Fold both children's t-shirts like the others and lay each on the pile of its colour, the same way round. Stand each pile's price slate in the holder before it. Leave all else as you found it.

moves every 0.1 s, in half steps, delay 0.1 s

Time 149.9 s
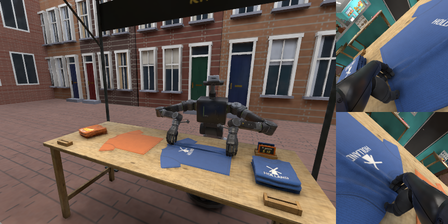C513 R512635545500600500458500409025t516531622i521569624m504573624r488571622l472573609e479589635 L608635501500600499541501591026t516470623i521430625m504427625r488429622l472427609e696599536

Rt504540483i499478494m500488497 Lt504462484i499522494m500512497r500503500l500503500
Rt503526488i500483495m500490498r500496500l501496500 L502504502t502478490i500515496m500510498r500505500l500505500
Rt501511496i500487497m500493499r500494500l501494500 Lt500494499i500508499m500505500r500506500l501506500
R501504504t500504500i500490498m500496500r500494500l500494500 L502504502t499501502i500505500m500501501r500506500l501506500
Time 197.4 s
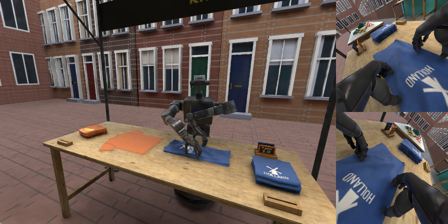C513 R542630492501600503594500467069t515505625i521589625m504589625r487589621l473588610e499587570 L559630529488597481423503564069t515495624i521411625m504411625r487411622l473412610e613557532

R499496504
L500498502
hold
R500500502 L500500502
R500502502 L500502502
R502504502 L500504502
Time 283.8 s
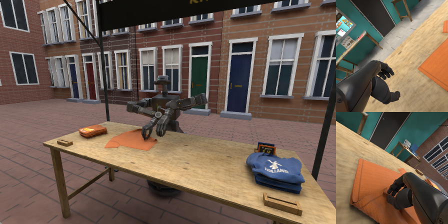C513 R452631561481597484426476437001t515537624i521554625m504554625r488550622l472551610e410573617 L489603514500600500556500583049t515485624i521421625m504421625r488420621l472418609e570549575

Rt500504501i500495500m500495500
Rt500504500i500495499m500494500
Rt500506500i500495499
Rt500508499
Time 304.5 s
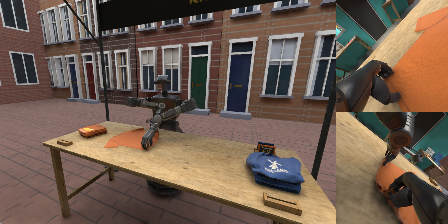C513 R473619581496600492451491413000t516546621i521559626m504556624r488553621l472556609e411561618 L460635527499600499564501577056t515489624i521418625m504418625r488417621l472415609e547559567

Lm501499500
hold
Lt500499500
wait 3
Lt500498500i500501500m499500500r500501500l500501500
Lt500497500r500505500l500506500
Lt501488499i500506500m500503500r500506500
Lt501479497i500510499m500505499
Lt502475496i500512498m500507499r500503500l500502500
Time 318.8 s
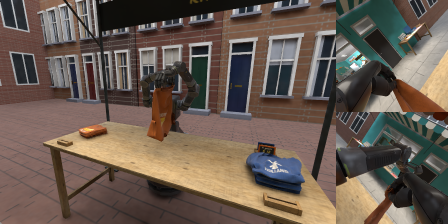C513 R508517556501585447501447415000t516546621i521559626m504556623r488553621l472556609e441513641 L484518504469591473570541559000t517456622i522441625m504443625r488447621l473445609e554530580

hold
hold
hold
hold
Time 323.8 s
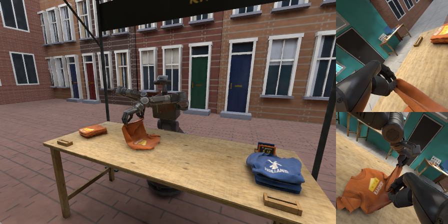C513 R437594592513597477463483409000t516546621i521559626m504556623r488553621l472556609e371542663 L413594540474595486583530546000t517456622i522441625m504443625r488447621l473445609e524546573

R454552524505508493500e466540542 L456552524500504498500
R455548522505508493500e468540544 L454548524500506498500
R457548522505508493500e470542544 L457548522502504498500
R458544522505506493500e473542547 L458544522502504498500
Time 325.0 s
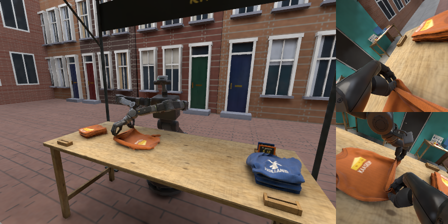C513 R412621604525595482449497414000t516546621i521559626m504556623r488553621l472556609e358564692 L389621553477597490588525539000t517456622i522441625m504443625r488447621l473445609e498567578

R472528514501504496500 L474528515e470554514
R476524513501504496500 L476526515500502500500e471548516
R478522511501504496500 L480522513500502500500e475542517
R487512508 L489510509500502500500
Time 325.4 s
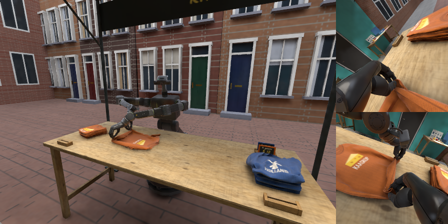C513 R405628607528594482446500416000t516546621i521559626m504556623r488553621l472556609e358569699 L382628555477597490589525537000t517456622i522441625m504443625r488447621l473445609e492577581

hold
hold
R504498501 L504498501
L502498500
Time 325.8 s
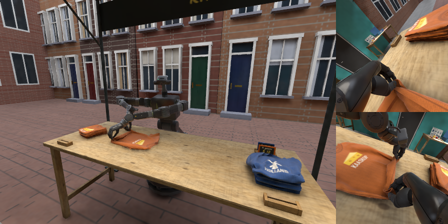C513 R405628607529594482446500416000t516546621i521559626m504556623r488553621l472556609e358569700 L382628556477597491590525537000t517456622i522441625m504443625r488447621l473445609e492578582

hold
hold
hold
hold
R504496499 L506498501
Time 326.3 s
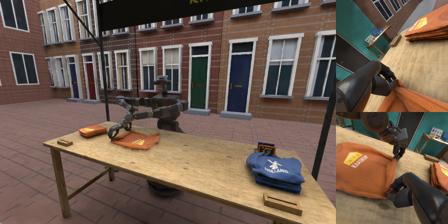C513 R405628607529594482446500416000t516546621i521559626m504556623r488553621l472556609e358569700 L382628556477597491590524537000t517456622i522441625m504443625r488447621l473445609e492578582

R506496499
L506496501
L504496501
hold
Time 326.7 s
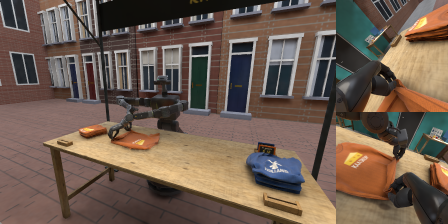C513 R405628607529594482446500416000t516546621i521559626m504556623r488553621l472556609e358569699 L382628556477597491590524537000t517456622i522441625m504443625r488447621l473445609e492578581

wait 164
L500500502t500486494
L495502503t499494497i499508497m500501499r500497500l500497500e489514509
L494502503t498505501i499501499m500498500r500494500l500494500e486520510
L494502503t498511503i499499500m500497501r500493500l500494500e486518510
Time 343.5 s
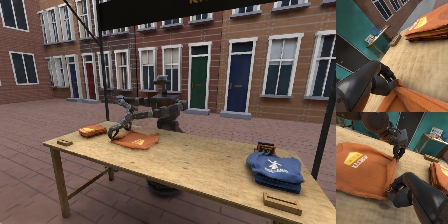C513 R405628607529594482446500416000t516546621i521559626m504556623r488553621l472556609e358569699 L381629556477597491590524537000t517457622i521442625m504442624r488445621l473442609e491580582

L496502501500500500500t498515503i500495500m500494501r500492500l500493500
L495502503t499510502i500496501m500497501r500496500l500496500
L494500501t500508500i500494500m500494500r500494500l500493500
L494498503t500501500i500498500m500499500r500498500l500498500
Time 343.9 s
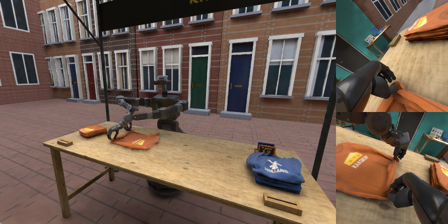C513 R405628607529594482446500416000t516546621i521559626m504556623r488553621l472556609e358569699 L379630556478597491590524537018t515470625i521437626m504437626r488437621l472435609e489581584

L495496503500500500500t500505500i500494500m500494500r500494500l500494500
L498494502t500501500i500498500m500498500r500498500l500498500
L498488500t500506500i500494500m500494500r500494500l500493500
L500482500t500501500i500499500m500499500r500499500l500499500
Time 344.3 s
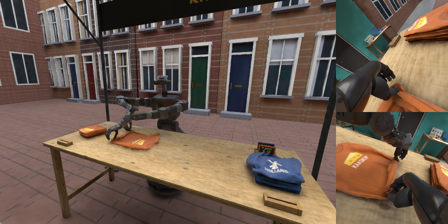C513 R405628607529594482446500416000t516546621i521559626m504556623r488553621l472556609e358569699 L378630556478597491590524537025t515473625i521433625m504433625r488433621l472431609e487581585

L502474502500498500500t500506500i500494500m500494500r500494500l500494500
L506470501500498498500t500502500i500499500m500499500r500499500l500499500
L515460496500496498500t500506500i500494500m500494500r500494500l500494500
Rm501498499 L525452493500492498500t500502500i500499500m500499500r500499500l500499500
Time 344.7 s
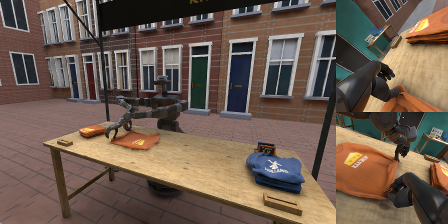C513 R405628607529594482446500416000t516546621i521559626m504556623r488553621l472556609e358569699 L378625556479597491590523538034t515477625i521429625m504429625r488428621l472426609e488578585

L532450490503492496500t500506500i500494500m500494500r500494500l500494500
R502498500500502500500 L536454489503492496500t500502500i500499500m500499500r500499500l500499500
R500496502504512499500 L538460487503488496500t500505500i500496500m500496500r500496500l500496500
R499494504508522499500 L542466486503484496500t501501500i500499500m500499500r500499500l500499500
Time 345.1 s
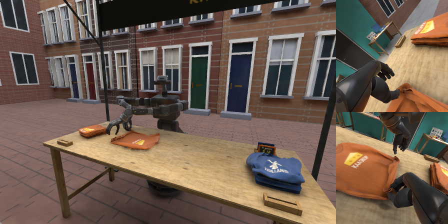C513 R405628607529594482444501417000t516546621i521559626m504556623r488553621l472556609e358569698 L385615553482598491587521545043t514482625i521424625m504424626r488424621l472422610e494572580

R499492506510528499500 L549472483505484495500t501503500i500497500m500497500r500497500l500497500e527468484
R497492506510528499500 L555472479505484495500
R493490507510528497500 L560472478503484494500t500503500i500497500m500497500r500497500l500497500
R491492509510530497500 L562474476503482494500
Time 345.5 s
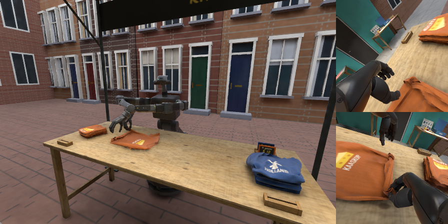C513 R404627608526595483430506428000t516546621i521559626m504556623r488553621l472556609e358566693 L394610550486599491582517554048t515485625i521422625m504422626r487421621l472419610e501566576

R491492509512530500500 L562476474503482494500t500502500i500498500m500498500r500498500
R491492509512528500500 L564478475505484495500t500502500i500498500r500498500l500498500
R491494509510528497500 L566482475505484495500m500499500
R491496509511530495500 L564484477505482497500t500502500i500498500m500498500r500498500l500498500e544482486
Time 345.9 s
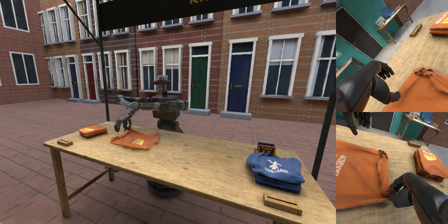C513 R401626610525596485417513445000t516546621i521559626m504556623r488553621l472556609e358564688 L407606544490599492576512564053t515487625i521419625m504419626r487419621l472416610e511562572

R491498509511530495500 L560488478503482496500e538482489
R489498509511530495500e507486479 L558492478503484494500e534488491
R489498509511530495500 L555494479503486494500e531490492
R489496509511530493500 L551498479503488496500e531494492
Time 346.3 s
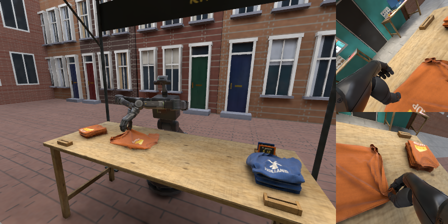C513 R399626612525596487407520468000t515546621i521559626m504556623r488553621l472556609e359562685 L420604539494600494567508574056t515488625i521418625m504418626r487417621l472415610e519559570

R489498509513530494500 L551496481502488498500e531494492
R487498508511530495500 L549498481504488499500
R489498507511530495500 L551496481504486499500
R491498507511530493500 L549498483504488499500
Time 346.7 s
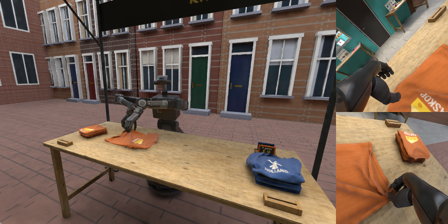C513 R396626613526596488404525488000t515546621i521559626m504557624r488553621l472556609e359561682 L429604535496600495561506579056t515488625i521418625m504418626r487417621l472415610e526558569

R489498507509530493500 L547498482503488496500
R489500507507528495500 L547500480503488496500
R489502507507528495500 L547500480502486498500
R489504507507528495500 L547500482502488498500e527494498
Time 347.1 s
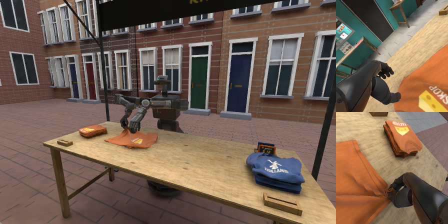C513 R393627614529595488405530512000t515546621i521559626m504557624r488553621l472556609e360561681 L440604531498600497552503585056t515488625i521418625m504418626r487417621l472415610e532558568

R491506507507528493500 L545500484502488498500
R491506505505528493500 L543500484502488498500
R489506505505528495500 L543500484504486499500
R489508505505526495500 L541502483505488497500
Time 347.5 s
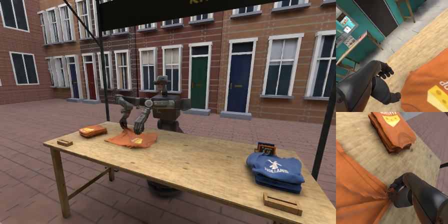C513 R391628615531594486411534532000t515546621i521559626m504557624r488553621l472556609e359563680 L448605527499600499545501589056t515488625i521418625m504418626r487417621l472415610e538558567

R495504503505518497500 L526500489502492498500
Re503494492
hold
L502498502
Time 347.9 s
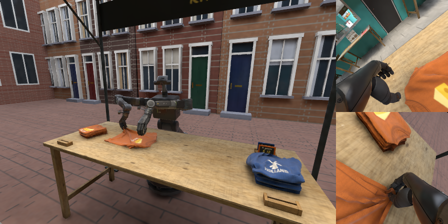C513 R390629615531594486415534539000t515546621i521559626m504557624r488553621l472556609e360562679 L451605526500600500541500591056t515488625i521418625m504418626r487417621l472415610e539558567

hold
hold
hold
hold
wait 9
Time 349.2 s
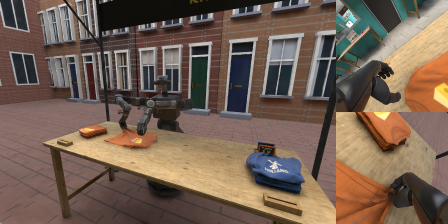C513 R390629615531594486415534539000t515546621i521559626m504557624r488553621l472556609e360562679 L451605526500600500541500591056t515488625i521418625m504418626r487417621l472415610e539558567

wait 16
R500500502
R497502504t502506498i499490497m500499500r500502500l500502500
R497504506t500495501i499497499m500502501r500505500l500505500
R495502507t500488503i500501500m500504502r500507500l500506500
R492502511t500484503i500505500m500507502r500509500l500507500
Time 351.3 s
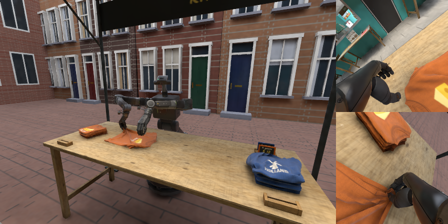C513 R389630616531594486415534539001t515542622i521558625m504558625r488558621l472560609e359563681 L451605526500600500541500591056t515488625i521418625m504418626r487417621l472415610e539558567

R490502513t500489502i500504500m500503501r500503500l501503500
R488502514t500490501i500507500m500506500r500506500l501507500
R486500516500498500500t500498500i500501500m500501500r500501500l500502500
R485498520t500495500i500506500m500506500r500506500l500506500
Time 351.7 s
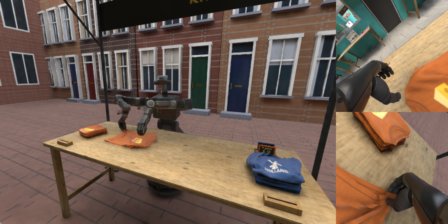C513 R386631619531594486415534539021t515529625i521564625m504564625r488564621l473567610e359564685 L451605526500600500542500591056t515488625i521418625m504418626r487417621l472415610e539558567

R485496520t500499500i500502500m500502500r500502500l500502500
R483494518t500495500i500506500m500506500r500506500l500506500
R484492514t500498500i500501500m500501500r500502500l500502500
R484480510499492504500t500495500i500505500m500505500r500505500l500505500
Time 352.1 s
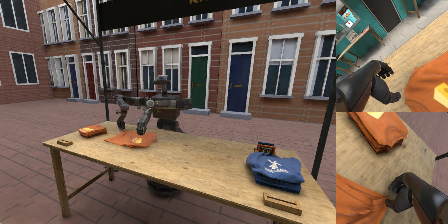C513 R382630623531594486414534538029t515525624i521569626m504569626r488569621l472571610e358565690 L451605526500600500541500591056t515488625i521418625m504418626r487417621l472415610e539558567

R487468504501486506500t500498500i500501500m500501500r500501500l500501500
R492458503503482506500t500495500i500505500m500505500r500505500l500505500
R496456499503480506500t500498500i500501500m500501500r500502500l500502500
R501458496501474508500t500496500i500504500m500504500r500504500l500504500
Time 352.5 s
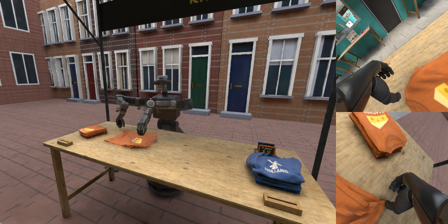C513 R380623623529595491409530529036t515521624i521572626m504573626r488573622l472575610e358563692 L451605526500600500541500591056t515488625i521418625m504418626r487417621l472415610e539558567

R501460490501470510500t500498500i500501500m500501500r500501500l500501500e501482496
R502464484501468510500t500497500i500503500m500503500r500503500l500503500e505478491
R504464474499468508500r500501500
R504466468499468508500t501497500i500503500m500503500r500503500l500503500
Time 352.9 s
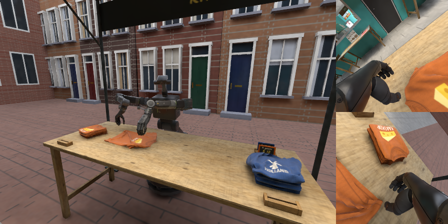C513 R380615619524597497403524505042t514518624i521575626m504576626r487576622l472578610e359560691 L451606526500600500541500591056t515488625i521418625m504418626r487417621l472415610e539558567

R503464462499466508500
R502468460499466508500t500498500i500502500m500502500r500502500l500502500
R502472458499468508500t500498500i500502500r500502500
R502476456499468510500t500498500m500502500l500502500
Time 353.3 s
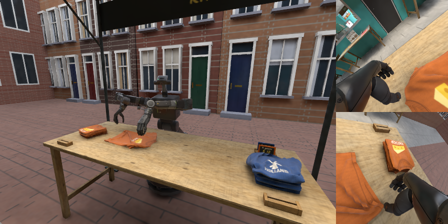C513 R380609611518598502403518482047t515516624i521578626m504578626r487578622l472580610e360557686 L451605526500600500541500591056t515488625i521418625m504418626r487417621l472415610e539558567

R504478454499466510500t500498500i500502500r500502500
R504482458499468508500
R504484460497468506500m500501500l500501499
R501488462495468505500t500499500r500501500e503492490
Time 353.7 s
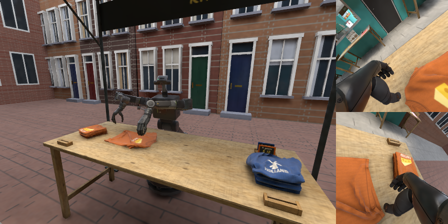C513 R380607603513599505408514462050t515514624i521579626m504579626r487580622l472582610e361555681 L451605526500600500541500591056t515488625i521418625m504418626r487417621l472415610e539558567

R503488462495466505500i500501500m500501500r500501500l500501500
R504488460495466505500t500499500
R504490458495466505500t500499500i500501500m500501500r500501500l500501500
R502490458495466505500t500499500
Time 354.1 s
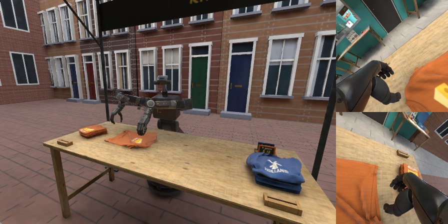C513 R380605594508600505420509441051t515514624i521580626m504580626r487581621l472583609e361554679 L451605526500600500541500591056t515488625i521418625m504418626r487417621l472415610e539558567

R502490458495466505500t500499500i500501500m500501500r500501500
R502492458493468505500t500499500r500501500
R504492456494468503500t500499500i500501500m500501500r500501500l501501500
R504492454495466503500t500499500r500501500
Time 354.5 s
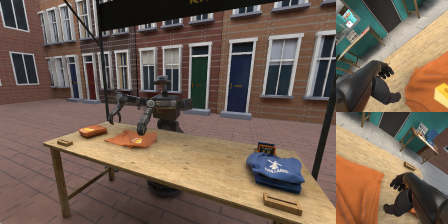C513 R380603584504600503438505422053t515513624i521581626m504581626r487582621l472584609e362555676 L451605526500600500541500591056t515488625i521418625m504418626r487417621l472415610e539558567

R504494454495466505500t500499500i500501500m500501500r500501500l500501500
R503496452495466505500t500499500e507500477
R502496456493470505500e505500480
R502496472495480503500
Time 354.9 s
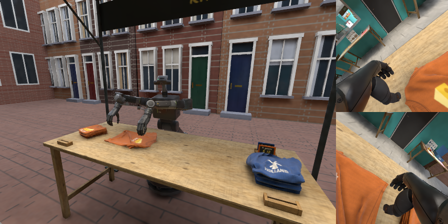C513 R380603575500600500456501410055t515512624i521582626m504582626r487582621l472584609e363555672 L451605526500600500541500591056t515488625i521418625m504418626r487417621l472415610e539558567

hold
R502496500
hold
hold
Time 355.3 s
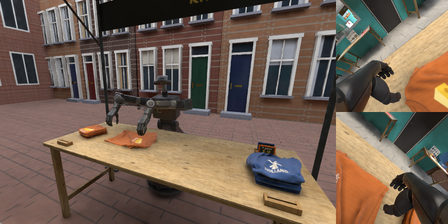C513 R380603574500600500459500409055t515512624i521582626m504582626r487582621l472584609e363556671 L451605526500600500542500591056t515488625i521418625m504418626r487417621l472415610e539558567

R500508500t500499500i500501500r500501500l500501500 L504508503
R498522500m500501500 L503520505t500501500i500499500m500499500r500499500l501499500
R494532497 L503530506
R494536497t500499500i500501500m500501500r500501500l500501500 L501534506r500499500
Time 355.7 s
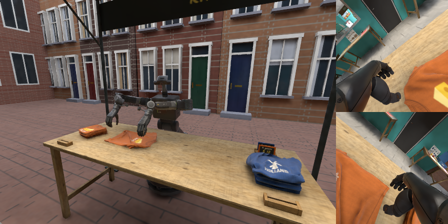C513 R379607573500600500459500409056t515511624i521582626m504583626r487583621l472585609e362557671 L451609527500600500541500591057t515489625i521417625m504417626r487417621l473414610e540559567

R494540497 L501538508t500501500
R494544497t500499500i500501500m500501500r500501500 L501540508t500501500i500499500m500499500r500499500l500499500e498514498
R496546497 L503542506
R496548499t500499500i500501500m500501500r500501500l501501500 L503544506
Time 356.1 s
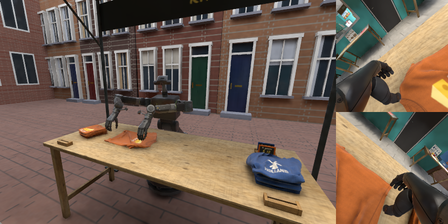C513 R377616573500600500459500409058t515510625i521583626m504583626r487584621l472586609e362561670 L451618528500600500541500591059t515490625i521416625m504416626r487416621l473413610e540563566

R498548500e499516496 L501546506
R498546500e501510492 L501544504
R500542500e501514490 L502540502
R500538500 L502536502
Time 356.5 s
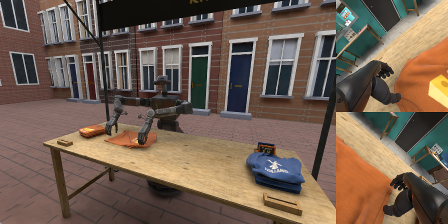C513 R377626572500600500459500409059t515510625i521584626m504584626r487585621l473587609e362564669 L451627528500600500542500591059t515490625i521416625m504416626r487416621l473413610e539567566

R502534500 L502530502
R502528500 L502526502
R502514502 L502514502
hold
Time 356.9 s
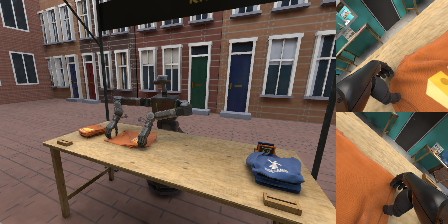C513 R377633572500600500459500409059t515510625i521584626m504584626r487585621l473587609e362567669 L451633529500600500541500591059t515490625i521416625m504416626r487416621l473413610e539570566

hold
hold
R502500500 L502498500
R502502500 L502502500
R502504500500500498500 L502504500
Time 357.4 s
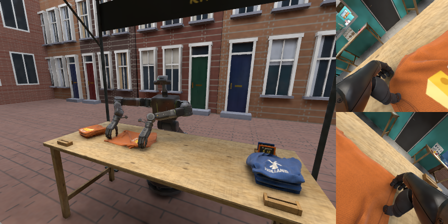C513 R376633572500600500459500409059t515510625i521584626m504584626r487585621l473587609e362568669 L451633529500600500541500591059t515490625i521416625m504416626r487416621l473413610e539570566

R502504500 L502506502
R502504502 L502504502
R504504503 L502506502
R504504503 L502504500
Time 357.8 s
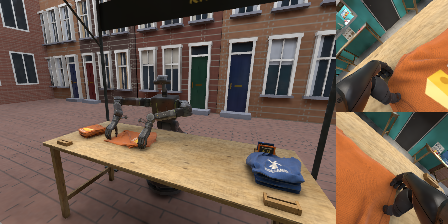C513 R377634572501600500459500409059t515510625i521584626m504584626r487585621l473587609e362568669 L451635529500600500541500591059t515490625i521416625m504416626r487416621l473413610e539571566

R502506500 L502506500
R502506500 L502506500t500501500
Rm500501500
R502506502i499500500 L504508501
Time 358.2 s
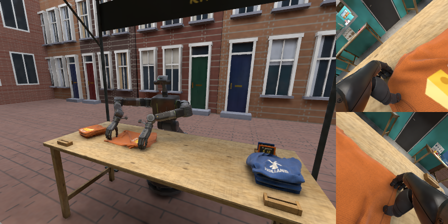C513 R377635572500600499459500409059t515509624i521584626m504584625r487585621l473587609e362569668 L451635529500600500542500591059t515490625i521416625m504416626r487416621l473413610e539572566

hold
Rt501500500
Ri500501500
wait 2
Rt501501500r500495500l500495500 L502506502t500499500r500504500l500504500
Rt501510500i500495500m500498500r500494500l500494500 Lt500493500i500503500m500502500r500506500l500507500
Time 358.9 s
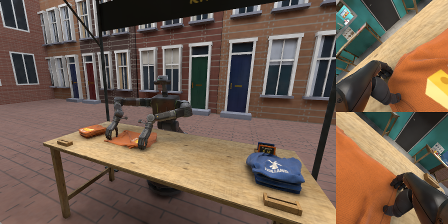C513 R377635572501600499459500409060t515509624i521584625m504584625r487584621l473586609e362569668 L451635529500600501542499591059t515490624i521416625m504416625r487416621l473414610e538572566

Rt501519498i500491499m500495499 Lt501485499i500508500m501504500
Rt502525496i500487499m500493499l500497500 L504504501t502477497i500512499m501507499
R502504502t501521496i500488498m500492499r500496500l500496500 Lt502476496i500512499m500508499r500503500l500503500
Rt500508498i500492499m500493500r500493500l500493500 Lt500507500i500496500m500499500r500497500l500497500
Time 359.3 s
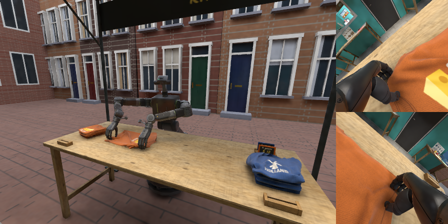C513 R377635572501600499459500409028t516532621i521573624m504577624r487578621l473580609e362569668 L451635529500600501542499591032t516472622i521427625m504423625r487422621l473420610e539572566

Rt500499501i500495500m500494501r500491500l500492500 Lt499518502i500491501r500497500
R501504504t499494502i500499501r500493500l500493500 Lt499523502i500489501m500495501
R502504502t499494502r500495500l500495500 Lt499518501
Rm500498501r500496500l500496500 Lt500513500i500499500
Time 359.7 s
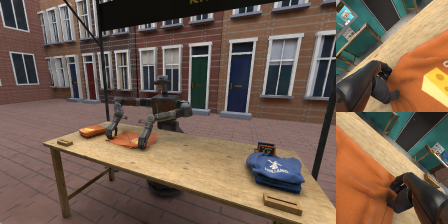C513 R377635572500600499459499409026t515530623i521569625m504572625r487569621l473571609e362569668 L451635528500600500541500591056t515489624i521418626m504419626r487419621l473417610e539572566

Rt500496501m500499500r500498500l500498500 Lt500500501i500501500m500501500r500504500l500503500
Rt500494502i500503501m500502501r500503500l500503500 Lt501488500i500503500m500502500r500505500l500505500
Rt500490502i500507501m500505501r500509500l500509500 Lt501479498i500507499m500504499
Rt500490501i500507501m500506501r500510500l500510500 Lt502471496i500511499m500506499
